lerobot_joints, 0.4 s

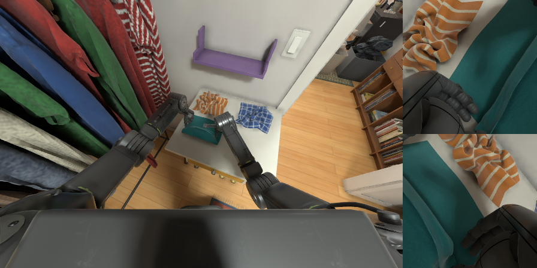R joints 21 2 -24 82 -3 -77 33, 543 -73 856, -17 2 -99, 98 -14 -17, 21, tips 13 23 104, 18 57 106, 3 55 105, -11 55 102, -24 55 92. L joints 48 4 -39 45 34 -67 -14, 609 97 859, -25 18 -95, -77 56 31, 21, tips 13 -23 104, 18 -57 105, 4 -56 105, -10 -53 102, -24 -56 92. Torso joints 838. Base. Head 0 57. Camera 124 27 1496, 54 -1 -84, 0 -100 2
{"right_j1.pos": 20.9, "right_j2.pos": 1.9, "right_j3.pos": -24.1, "right_j4.pos": 81.9, "right_j5.pos": -3.4, "right_j6.pos": -76.7, "right_j7.pos": 32.7, "right_grip.pos": 26, "right_thumb_x.pos": 12.6, "right_thumb_y.pos": 22.8, "right_thumb_z.pos": 104.4, "right_index_x.pos": 17.6, "right_index_y.pos": 56.9, "right_index_z.pos": 106.1, "right_middle_x.pos": 3.2, "right_middle_y.pos": 55.3, "right_middle_z.pos": 105.3, "right_ring_x.pos": -11.2, "right_ring_y.pos": 55.2, "right_ring_z.pos": 102.3, "right_little_x.pos": -23.9, "right_little_y.pos": 55.3, "right_little_z.pos": 92.3, "left_j1.pos": 47.7, "left_j2.pos": 3.8, "left_j3.pos": -38.9, "left_j4.pos": 45.1, "left_j5.pos": 33.5, "left_j6.pos": -66.8, "left_j7.pos": -13.6, "left_grip.pos": 25, "left_thumb_x.pos": 12.6, "left_thumb_y.pos": -23.0, "left_thumb_z.pos": 104.4, "left_index_x.pos": 17.5, "left_index_y.pos": -56.7, "left_index_z.pos": 105.3, "left_middle_x.pos": 3.6, "left_middle_y.pos": -55.7, "left_middle_z.pos": 105.3, "left_ring_x.pos": -10.4, "left_ring_y.pos": -53.1, "left_ring_z.pos": 102.3, "left_little_x.pos": -23.7, "left_little_y.pos": -55.8, "left_little_z.pos": 92.3, "t1.pos": 837.8, "forward.pos": 0.0, "left.pos": 0.0, "turn_left.pos": 0.0, "pan.pos": 0.1, "tilt.pos": 57.3}

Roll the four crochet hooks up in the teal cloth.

{"right_j1.pos": 21.4, "right_j2.pos": 1.8, "right_j3.pos": -23.9, "right_j4.pos": 81.2, "right_j5.pos": -3.0, "right_j6.pos": -76.6, "right_j7.pos": 32.5, "right_grip.pos": 28, "right_thumb_x.pos": 12.5, "right_thumb_y.pos": 21.4, "right_thumb_z.pos": 104.5, "right_index_x.pos": 17.6, "right_index_y.pos": 57.0, "right_index_z.pos": 105.2, "right_middle_x.pos": 3.2, "right_middle_y.pos": 56.2, "right_middle_z.pos": 105.4, "right_ring_x.pos": -11.2, "right_ring_y.pos": 56.0, "right_ring_z.pos": 102.3, "right_little_x.pos": -23.2, "right_little_y.pos": 58.1, "right_little_z.pos": 91.4, "left_j1.pos": 48.3, "left_j2.pos": 3.2, "left_j3.pos": -38.8, "left_j4.pos": 43.8, "left_j5.pos": 33.5, "left_j6.pos": -66.2, "left_j7.pos": -14.0, "left_grip.pos": 28, "left_thumb_x.pos": 12.7, "left_thumb_y.pos": -21.4, "left_thumb_z.pos": 104.3, "left_index_x.pos": 17.8, "left_index_y.pos": -57.2, "left_index_z.pos": 105.3, "left_middle_x.pos": 3.6, "left_middle_y.pos": -56.4, "left_middle_z.pos": 105.2, "left_ring_x.pos": -10.4, "left_ring_y.pos": -57.1, "left_ring_z.pos": 102.5, "left_little_x.pos": -22.9, "left_little_y.pos": -58.3, "left_little_z.pos": 91.4, "t1.pos": 837.8, "forward.pos": -0.2, "left.pos": 0.3, "turn_left.pos": 0.0, "pan.pos": 0.1, "tilt.pos": 57.3}
